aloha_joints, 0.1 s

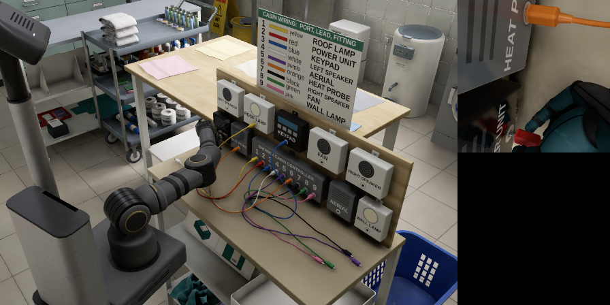R joints 19 89 80 60 80 -43 9, 727 185 57, 81 54 -22, -7 -27 -96, 9, tips 12 24 104, 13 55 105, 6 36 61. Torso joints 574. Base. Camera -546 -762 1054, 68 48 -56, 57 -82 -1
[0.327, 1.546, 1.395, 1.044, 1.398, -0.750, 0.156, 0.11, 0.012, 0.024, 0.104, 0.013, 0.055, 0.105, 0.006, 0.036, 0.061, 0.574, 0.000, 0.000, 0.000]

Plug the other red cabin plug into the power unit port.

[0.350, 1.536, 1.378, 1.097, 1.359, -0.729, 0.209, 0.04, 0.012, 0.028, 0.104, 0.013, 0.051, 0.105, 0.006, 0.036, 0.063, 0.574, 0.000, 0.000, 0.000]
